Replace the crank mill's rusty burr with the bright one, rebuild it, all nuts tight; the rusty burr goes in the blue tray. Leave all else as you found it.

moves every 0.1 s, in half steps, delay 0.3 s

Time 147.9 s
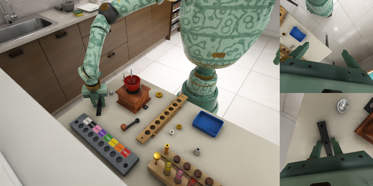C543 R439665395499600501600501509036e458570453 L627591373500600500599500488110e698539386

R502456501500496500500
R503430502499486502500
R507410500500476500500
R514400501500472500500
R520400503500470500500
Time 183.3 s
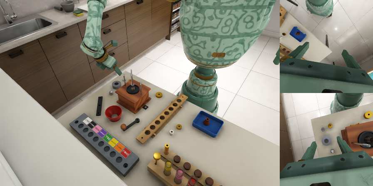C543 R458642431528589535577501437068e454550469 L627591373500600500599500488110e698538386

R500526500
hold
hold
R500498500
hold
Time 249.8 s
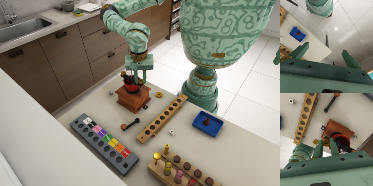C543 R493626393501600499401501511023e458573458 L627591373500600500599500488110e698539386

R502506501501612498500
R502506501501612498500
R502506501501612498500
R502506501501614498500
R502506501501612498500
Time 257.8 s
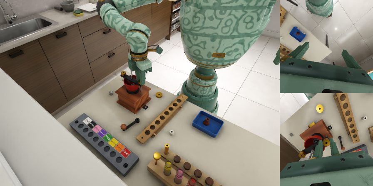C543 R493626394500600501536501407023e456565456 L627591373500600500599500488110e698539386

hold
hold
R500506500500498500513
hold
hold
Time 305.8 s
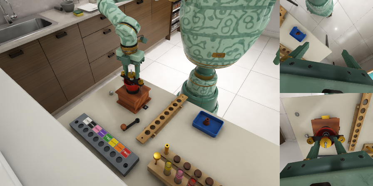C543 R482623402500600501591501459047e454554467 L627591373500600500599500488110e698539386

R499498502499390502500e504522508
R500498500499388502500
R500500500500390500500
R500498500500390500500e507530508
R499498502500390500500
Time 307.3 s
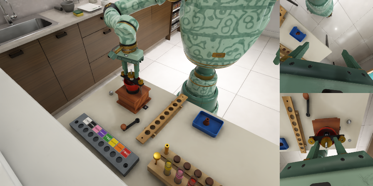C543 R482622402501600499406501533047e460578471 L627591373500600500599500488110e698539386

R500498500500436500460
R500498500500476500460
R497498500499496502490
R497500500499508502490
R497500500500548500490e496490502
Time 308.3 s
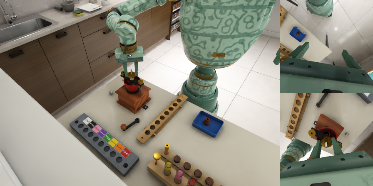C543 R483622402501600499400501506035e462581471 L627591373500600500599500488110e698539386

R500506500501612498500e488470499
R501506498500614500500
R501506498500612500500e491472495
R501506498500612497500
R501506498500612497500e494474495
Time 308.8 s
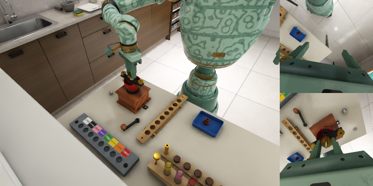C543 R482622402500600499455501589035e458571471 L627591373500600500599500488110e698539386

R501506498500612500500
R502506497500614500500e493474492
R502506497498614499500
R502506497498612499500e496480495
R502506497498612499500
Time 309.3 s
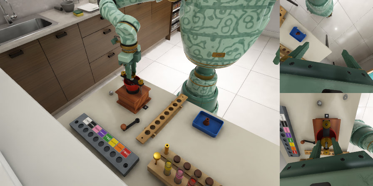C543 R482622403499600500564501577035e455560469 L627591373500600500599500488110e698539386

R502506497498612499500
R502506497500614500500
R502506497500614500500e500502497
R502506497498612499500e500500500
R502506497498612499500
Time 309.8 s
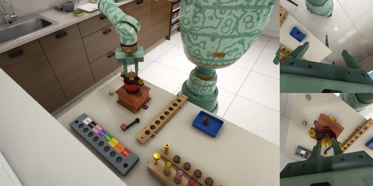C543 R482622403499600501600501495035e454554467 L627591373500600500599500488110e698539386

R502506497498614499500
R501506498498612499500
R501506498500606500500
R501506498500566500500
R501506498498524499500
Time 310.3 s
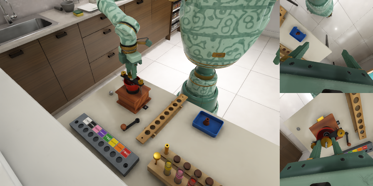C543 R482622403500600501546501411035e454552467 L627591373500600500599500488110e698539386

hold
hold
R501506498500500500513
hold
hold
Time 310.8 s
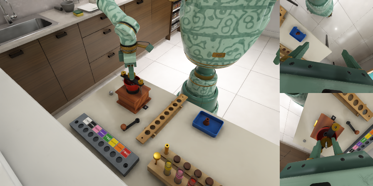C543 R482622402500600501508501400035e454550466 L627591373500600500599500488110e698539386

hold
R502500501500494500500
R500500500500456500500
R500498500500416500500
R500498500500398500500
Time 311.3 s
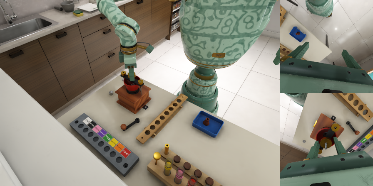C543 R482623402500600501510501400048e454553467 L627591373500600500599500488110e698539386

R502498501500394500500
R502498501498394499500
R499500502500396500500e499500504
R499500502500396500500
R500500500500394500500e501514506
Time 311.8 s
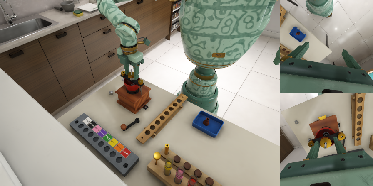C543 R483623402500600501579501438048e454554467 L627591373500600500599500488110e698539386

R500498500500394500500e502518504
R500498500500396500500e502520507
R500498500499394502500
R499498502499394502500e505526506
R500498500500392500500
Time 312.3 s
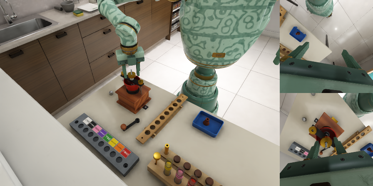C543 R482623402500600500591500541048e454557468 L627591373500600500599500488110e698539386

R500500500500394500500e507532508
R499498502500394500500
R499498502500396500500e508532506
R500498500499394502500
R500500500499394502500e511534506
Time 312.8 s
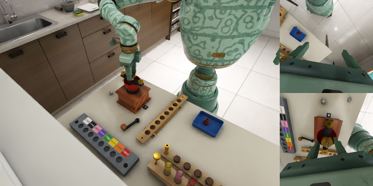C543 R482623402500600499524501597048e456563469 L627591372500600500599500488110e698539386

R499500502500394500500
R499500502500396500500e512532501
R499498502499394502500
R500498500499394502500e513534500
R500498500500394500500
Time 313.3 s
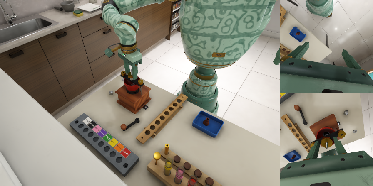C543 R482623402501600499425501566048e459573471 L627591373500600500599500488110e698539386

R499500502500396500500e515534497
R500500503502394501500
R502498501499402502460e516532495
R500498500500438500460
R497500500499478502465
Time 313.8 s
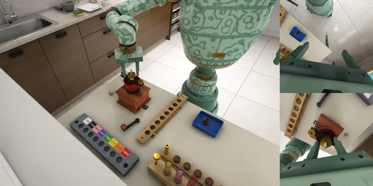C543 R482623402501600500402501482048e462580471 L627591373500600500599500488110e698539386

hold
R497500500500510500500
R497500500502548501500
R497502500502588501500e486472502
R497502500500608500500
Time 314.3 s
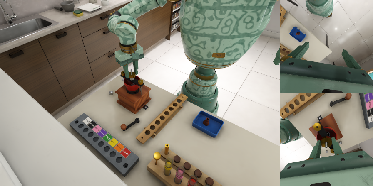C543 R483622402501600500415501447035e464585471 L627591373500600500599500488110e698539386

R497504500500612500500e485468506
R498504499501612498500
R498504499501614498500e487468500
R498506499500614500500
R498506499500614500500e490472500
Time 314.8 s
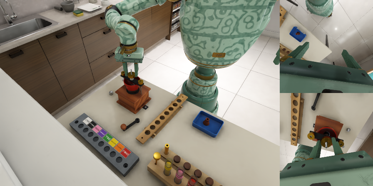C543 R482622402500600499408501538035e460576471 L627591373500600500599500488110e698539386

R500506500500612500500
R501506498500612500500e490472497
R501506498501612498500
R501506498500612497500e492472497
R501506498498612499500
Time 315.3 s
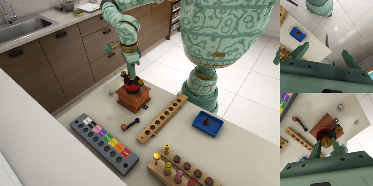C543 R482622402499600499476501597035e457569471 L627591373500600500599500488110e698539386

R501508498500614500500e495478494
R501506498500612500500e496480492
R501506498498612499500
R501508498498614499500e498480493
R501506498500612500500e498490496
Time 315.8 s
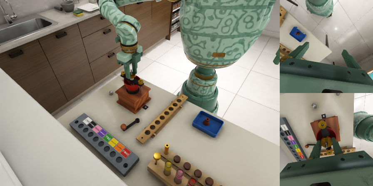C543 R482622403498600500578501562035e455559468 L627591373500600500599500488110e698539386

R501506498500612500500
R501506498498614499500
R501506498498616499500
R503506500501616498500
R503504500500614500500
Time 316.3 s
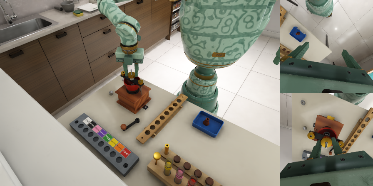C543 R482623402499600501594501465036e454553467 L627591373500600500599500488110e698539386

R504504501500616500500
R504502501500616500500
R503502500500608500500
R501502498500570500500
R498500499500528500500
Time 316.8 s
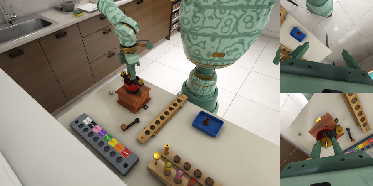C543 R482623402500600501518501402036e454551467 L627591373500600500599500488110e698539386

hold
hold
R500500500500504500512
hold
hold
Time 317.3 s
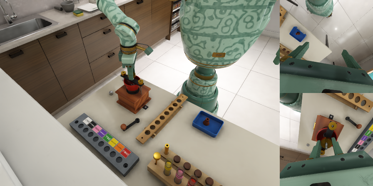C543 R482623402501600501487501401035e454550466 L627591373500600500599500488110e698539386

R500500500
R500496500
R500478500
R502458501e499444494
R502444501e502424497
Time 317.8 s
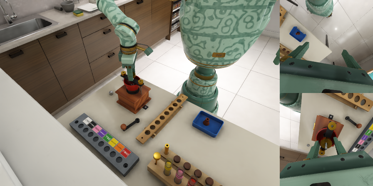C543 R482623402501600501486501401047e454550466 L627591373500600500599500488110e698539386

R501442506500498500500e507420500
R492454524502494501500e515406514
R482472549502490501500
R471490574500488500500
R464508593500486497500
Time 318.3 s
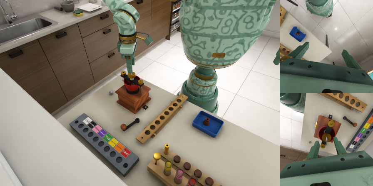C543 R482610404500600501488501401047e455530467 L627591372500600500599500488110e698538386

R461528596501486498500
R464544593502484501486
R465560584502484501500
R470570575500484500500
R474582563500484500500
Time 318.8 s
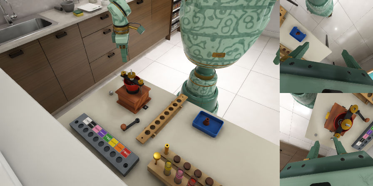C543 R472615427500600500502500400045e464513482 L627591373500600501599500488110e698539386

R480592553500484500500
R485596539502484501500
R489596527502484501500
R494584518500486500500
R497572510500490500500
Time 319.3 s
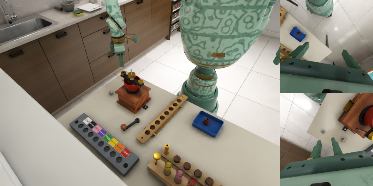C543 R466638443500600500518500402033e460522482 L627591373500600500599500488110e698539386

R496552505500494500500
R499536502502494501500
R500516500
hold
hold
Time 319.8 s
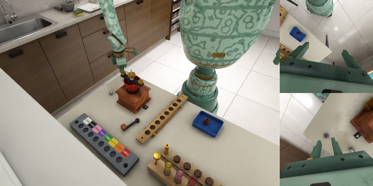C543 R465655446501600501527501404033e456534478 L627591373500600500599500488110e698539386

R503518502
R506536505
R505536504
R502526501
R502516501
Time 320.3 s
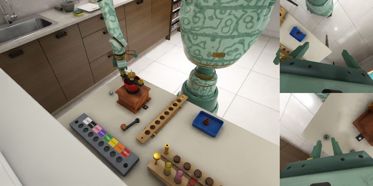C543 R466660446500600501528501404033e455537477 L627591373500600500599500488110e698539386

R500508500
hold
R500500500498502499500
R502500501498502499467
R500500500500500500500
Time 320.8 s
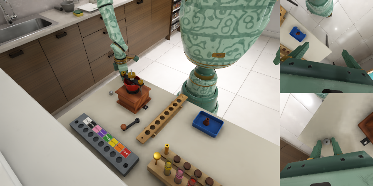C543 R466665446500600501528501404033e454543475 L627591373500600500599500488110e698539386

hold
R500498500
hold
hold
hold
R500480500
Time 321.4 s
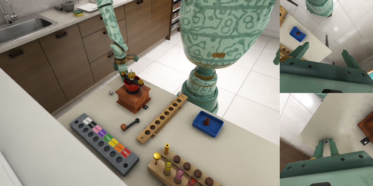C543 R466665446500600501527501404021e454543475 L627591373500600500599500488110e698539386

R501454498500498500500
R502428497500496500500
R505408494500494500500e518428532
R508398486500492500500
R510398477500492500500
R513400470500492500500
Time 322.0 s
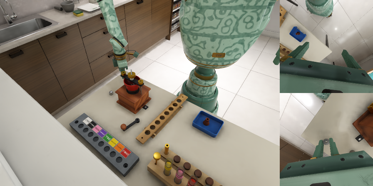C543 R466653446500600501529501404021e457531479 L627591373500600500599500488110e698539386

R516404459501492498500
R520410447501492498500e517464508
R525420438500492500500e508482499
R528432428500492500500e497500485
R529444419500492500500e485516471
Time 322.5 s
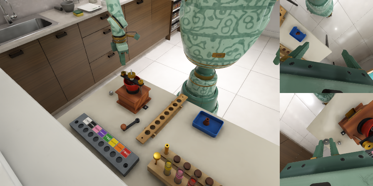C543 R469628439500600501535501406021e463516483 L627591373500600500599500488110e698539386

R533458412500492500500e472540458
R534472410498492499500
R531488418498494499500
R524502433498494499500
R515510454e480594467
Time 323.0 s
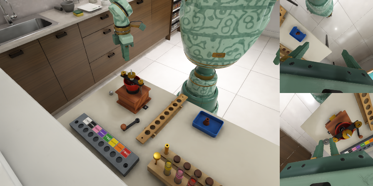C543 R477610416499600501542502409021e459521475 L627591373500600500599500488110e698539386

R509514472e487578485
R504510488e495540494
Re500512497
hold
R500498500500498500500
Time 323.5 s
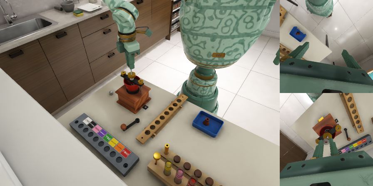C543 R482611403500600501545501411021e454541467 L627591373500600500599500488110e698539386

hold
hold
R502502501
R500506500
R500514500
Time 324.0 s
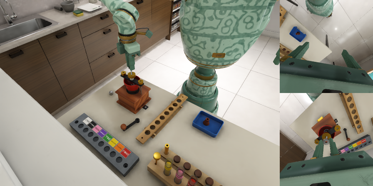C543 R482611402500600501546501411021e454541467 L627591373500600500599500488110e698539386

R500520500
R500514500
hold
R502500501
hold
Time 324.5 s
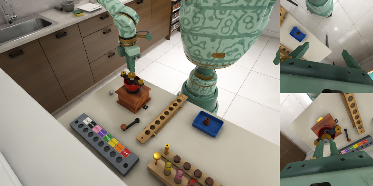C543 R482615402500600501546501411021e454544467 L627591373500600500599500488110e698539386

R500502500
R500512500
R500522500
R499524502
R499520502
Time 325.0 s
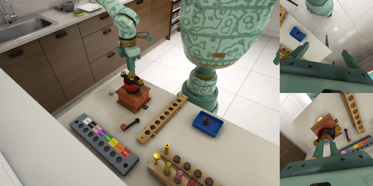C543 R482616402500600501546501411021e454545467 L627591373500600500599500488110e698539386

R500510500
hold
hold
R502502501500502500512
hold
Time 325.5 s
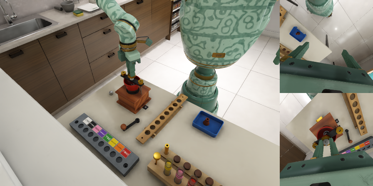C543 R482620402500600501546501411021e454548466 L627591373500600500599500488110e698539386

hold
hold
R500498500
R500482500
R501460498
R501448496500498500500
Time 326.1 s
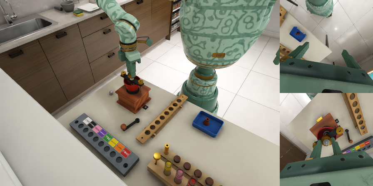C543 R482620402500600501545501411033e454547466 L627591373500600500599500488110e698539386

R499450492
R498464470501496498500e502580481
R497482445502494497500e508632453
R496500424501494496500e521624423
R498516408501492496500
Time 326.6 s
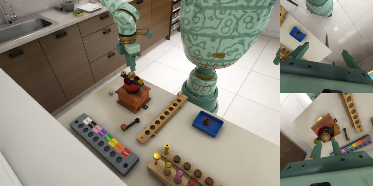C543 R482609400500600501546501411033e454550465 L627591373500600500599500488110e698539386

R502536403502488497497
R502554408502488497500
R500570422500490497500e552572432
R499584439500490497500e557576448
R500586457501490498500
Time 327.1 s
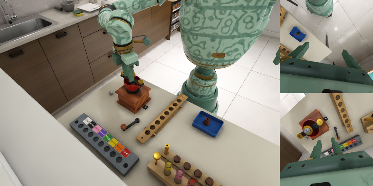C543 R482613378504600504554501416030e462576443 L627591373500600500599500488110e698539386

R501580476500492500500
R499566489500494500500
R498546496500494500500
R498526499
R502512501
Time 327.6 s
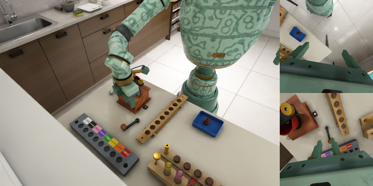C543 R483634365507600507561501421030e474591434 L627591372500600500599500488110e698539386

hold
hold
hold
hold
R500498500e482476501
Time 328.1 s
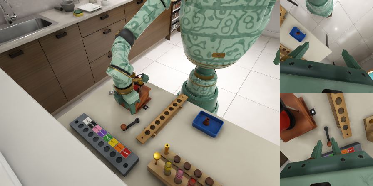C543 R483639365507600507563501422030e476593434 L627591373500600500599500488110e698539386

R503498500e469456501
Re467454500
Re471456498
R502500501e477456497
Re480456497
R502500501500500497500e482458494
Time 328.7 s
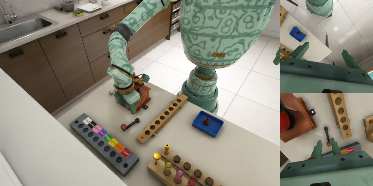C543 R483639365506600507563501422030e469583434 L627591373500600501599500488110e698539386

Re485460493
hold
hold
hold
R502518501
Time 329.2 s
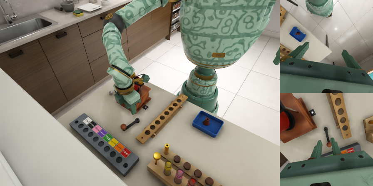C543 R483639365507600507563501422030e465573433 L627591372500600500599500488110e698539386

R502540501498500499500
R502562504497502500500
R502578504
R500576503
R499564502
